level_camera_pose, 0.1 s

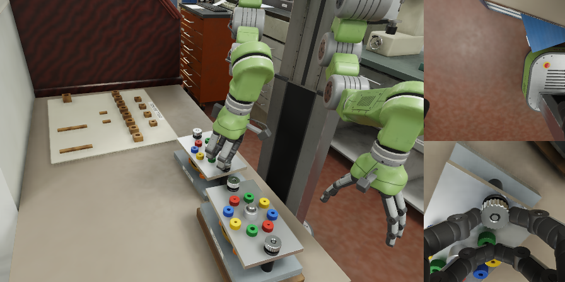R 50 424 594, -17 98 10, -48 0 -88, 20, tips 18 -17 146, 18 19 146, -18 4 141, -18 -5 141. L 351 447 448, 0 100 0, -64 0 77, 126, tips 18 74 147, 18 -74 147, -18 -74 147, -18 74 147. Base. Camera 520, 4 53 84, 100 -7 0
R512606399483598510452500412020t500500500i500500500m500500500r500500500 L588612362500600500436500577126t500500500i500500500m500500500r500500500 B500500500

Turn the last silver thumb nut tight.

R513606399485598512438500422005t501533481i499453470m500471479r500529479
